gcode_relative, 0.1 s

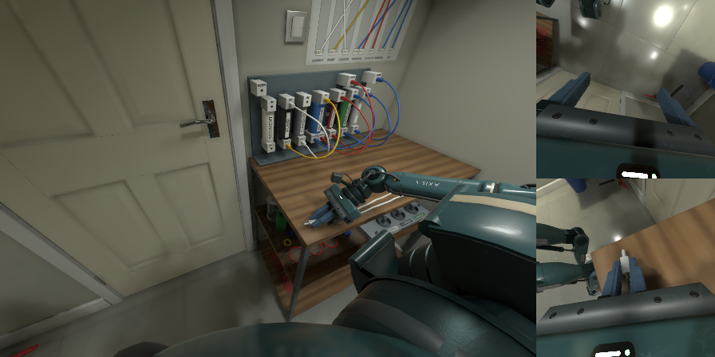R 315 -366 15, 28 69 -67, 92 -38 0, 13. L 301 379 210, 0 -1 -100, 1 100 -1, 110. Base. Head -34 38. Camera 101 -48 458, 65 -44 -61, -56 -83 0

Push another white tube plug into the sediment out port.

T1 G91 G1 X2.3 Y-2.9 Z11.2 A0.0 B0.0 C0.0 S0.5
